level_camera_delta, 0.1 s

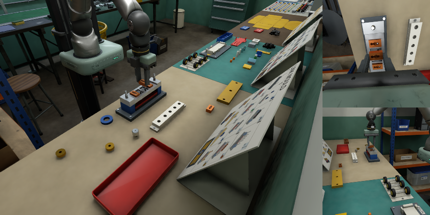R -75 403 680, 1 100 0, 78 0 -62, 35. Camera 516, 0 63 78, 100 0 0

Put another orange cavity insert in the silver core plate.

R500502500500500500465
